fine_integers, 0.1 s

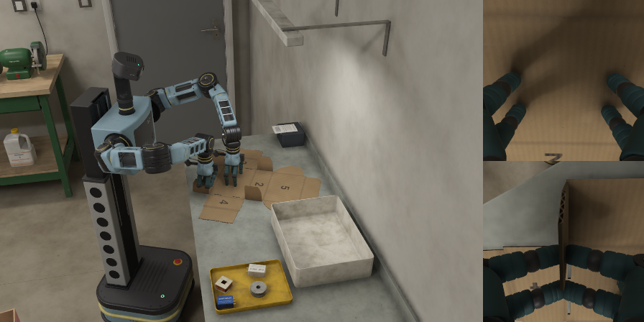R 395 -67 41, 0 0 -100, 5 100 0, 0, tips 19 -6 108, 19 6 108, -19 5 106, -19 -5 107. L 481 62 16, 0 0 -100, 5 100 0, 82, tips 19 49 131, 19 -49 131, -19 -49 131, -19 49 131. Base. Camera 903 -1667 1222, -18 83 -53, 98 20 -2
39539,-6668,4069,818,31357,-9,0,1857,-587,10764,1857,649,10778,-1857,451,10621,-1857,-475,10670,48089,6241,1617,740,31403,-45,8168,1857,4906,13068,1857,-4883,13100,-1857,-4854,13099,-1857,4910,13070,0,0,0

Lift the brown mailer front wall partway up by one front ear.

41683,-6710,4784,737,31375,-5,0,1858,566,9676,1857,-1185,8881,-1857,-1217,8976,-1857,1237,8916,48083,6310,585,729,31467,-15,8150,1857,4894,13092,1857,-4855,13104,-1857,-4828,13093,-1857,4857,13076,-22,-5,1
